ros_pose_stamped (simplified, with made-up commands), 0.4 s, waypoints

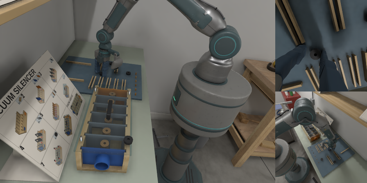R 599 -122 25, 0 0 -100, -88 48 0, 44. Base. Camera 353 820 621, 2 -81 -58, -98 -12 14
pose: {position: {x: 0.5992, y: -0.1223, z: 0.0246}, orientation: {x: 0.511, y: -0.859, z: 0.002, w: 0.001}}
gripper: {position: 0.0442}
base: {forward: 0.0000, left: 0.0000, turn_left: 0.000}

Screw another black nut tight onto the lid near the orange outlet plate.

pose: {position: {x: 0.5992, y: -0.1223, z: 0.0266}, orientation: {x: 0.514, y: -0.858, z: 0.003, w: 0.000}}
gripper: {position: 0.0261}
base: {forward: 0.0001, left: 0.0000, turn_left: 0.000}
